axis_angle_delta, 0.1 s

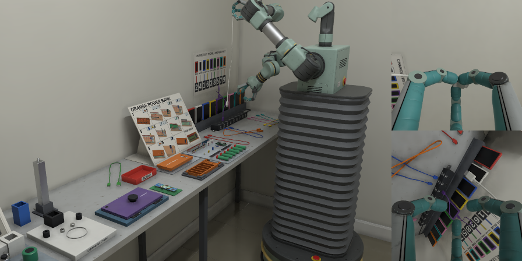R 476 -24 237, 73 0 -68, 68 0 73, 36, tips 0 -26 133, 23 13 133, -23 13 133. L 547 -27 705, 98 17 7, -14 48 87, 9, tips 0 11 133, 10 -1 132, -12 -9 133. Base. Camera -462 1926 679, 52 -81 -29, -84 -54 0

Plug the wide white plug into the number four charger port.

right position: 0.0 0.0 0.0; rotation: -0.81 0.20 -0.56 0.1; gripper: 3.7; thumb: 0.0 0.0 0.0; index: 0.0 0.0 0.0; middle: 0.0 0.0 0.0
left position: 0.0 0.0 0.0; rotation: 0.48 0.88 -0.08 0.1; gripper: 0.0; thumb: 0.0 -0.7 -0.5; index: -1.1 0.2 -0.7; middle: 1.3 1.0 -0.9
base: 0.0 0.0 0.0
